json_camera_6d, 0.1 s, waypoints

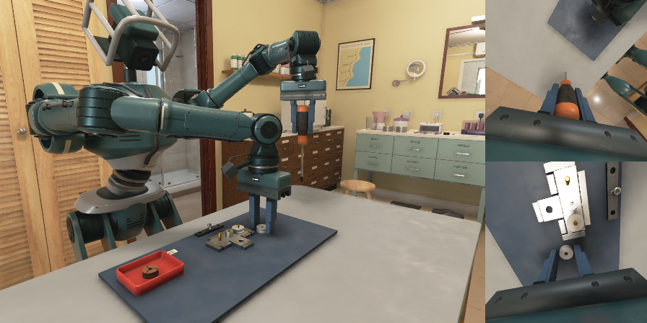R 43 137 624, 0 98 19, -74 -13 66, 30. L 156 -85 748, 2 98 18, -95 -4 32, 29. Base. Camera 279, 0 -98 -19
{"right": {"position": [0.043, 0.137, 0.624], "rotation": [-0.671, 0.144, -0.727, -0.741, -0.129, 0.659], "gripper": 0.030}, "left": {"position": [0.156, -0.085, 0.748], "rotation": [-0.324, 0.177, -0.929, -0.946, -0.044, 0.321], "gripper": 0.029}, "base": [0.000, 0.000, 0.000]}

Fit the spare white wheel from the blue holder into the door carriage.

{"right": {"position": [0.043, 0.137, 0.624], "rotation": [-0.676, 0.148, -0.722, -0.737, -0.131, 0.663], "gripper": 0.000}, "left": {"position": [0.156, -0.086, 0.748], "rotation": [-0.324, 0.173, -0.930, -0.946, -0.046, 0.321], "gripper": 0.000}, "base": [0.000, 0.000, 0.000]}
